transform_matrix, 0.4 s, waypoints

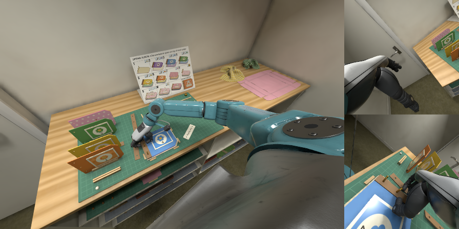R 454 -119 18, -4 1 -100, 16 99 0, 13, tips 18 27 107, 17 67 108, 6 44 67. L 361 417 413, 0 0 -100, -100 0 0, 96, tips 15 12 123, 21 -106 124, 4 -106 125. Base. Head -37 47. Camera 122 -48 572, 54 -41 -73, -60 -80 0
right matrix: -0.986 0.159 -0.043 0.454 0.159 0.987 0.010 -0.119 0.044 0.003 -0.999 0.018; gripper: 0.013; thumb: 0.018 0.027 0.107; index: 0.017 0.067 0.108; middle: 0.006 0.044 0.067
left matrix: 0.000 -1.000 -0.001 0.361 -1.000 0.000 -0.001 0.417 0.001 0.001 -1.000 0.413; gripper: 0.096; thumb: 0.015 0.012 0.123; index: 0.021 -0.106 0.124; middle: 0.004 -0.106 0.125
base: 0.000 0.000 0.000
head: -0.644 0.821

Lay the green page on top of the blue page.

right matrix: -0.986 0.160 -0.049 0.454 0.160 0.987 0.015 -0.119 0.050 0.007 -0.999 0.068; thumb: 0.017 0.027 0.106; middle: 0.006 0.043 0.074
